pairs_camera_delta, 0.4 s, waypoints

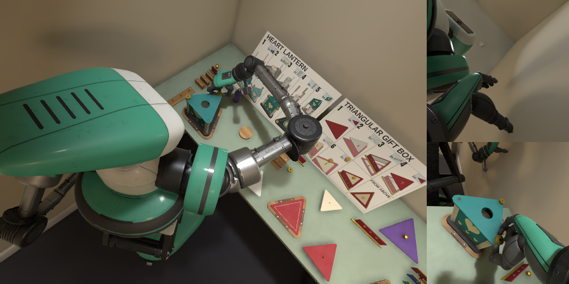R 25 -209 978, -11 38 92, -99 -10 -7, 12, tips 19 28 106, 18 66 108, 7 44 71, -10 40 65, -21 40 58. L -485 -137 772, -46 -84 -29, -68 12 73, 96, tips 15 12 123, 21 -106 124, 4 -106 125, -13 -107 122, -28 -104 102. Base. Camera 945, 10 -38 -92

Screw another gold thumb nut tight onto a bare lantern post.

R: position x=+0 y=+0 z=+0 rotation rx=+0.1 ry=+0.0 rz=+0.0 grip=-7 thumb thumb_x=-13 thumb_y=+5 thumb_z=+0 index index_x=+11 index_y=-7 index_z=+0 middle middle_x=+0 middle_y=+0 middle_z=+0 ring ring_x=+0 ring_y=+0 ring_z=+0 little little_x=+0 little_y=+0 little_z=+0 | L: thumb thumb_x=+0 thumb_y=+0 thumb_z=+0 | base forward=+0 left=+0 turn_left=+0.0
